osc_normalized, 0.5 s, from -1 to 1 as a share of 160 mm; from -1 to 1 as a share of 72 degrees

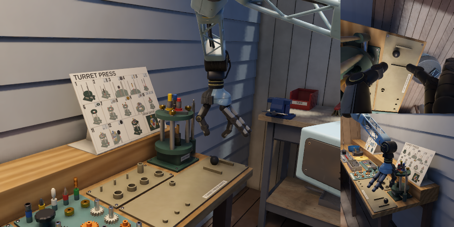R 801 -103 140, -4 -2 -100, -82 -57 5, 48, tips 0 -37 176, 30 122 159, 0 34 178, -30 125 157. Camera -99 604 488, 85 -47 -24, -48 -88 2

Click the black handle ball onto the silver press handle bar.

[-0.002, -0.002, -0.329, -0.001, 0.000, -0.004, 0.37, 0.000, 0.000, 0.000, 0.000, 0.000, 0.000, 0.000, 0.000, 0.000, 0.000, 0.000, 0.000]
